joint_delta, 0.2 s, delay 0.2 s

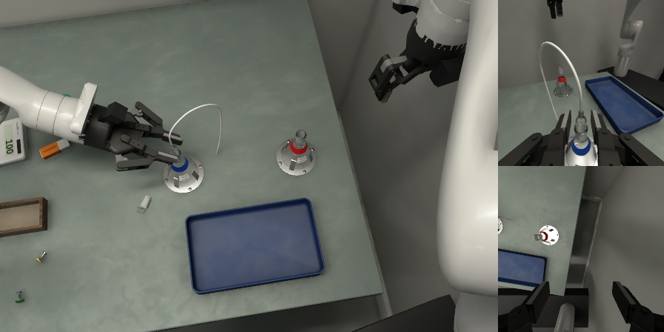R joints 33 22 67 84 -21 87 -147, 470 -414 283, 0 0 -100, 0 -100 0, 85. L joints -4 74 -40 49 -29 85 111, 575 -27 130, -47 -81 -35, -87 50 0, 29. Camera 196 -62 886, 36 -12 -93, -34 -94 -1

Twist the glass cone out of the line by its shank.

L500500500500500500500482
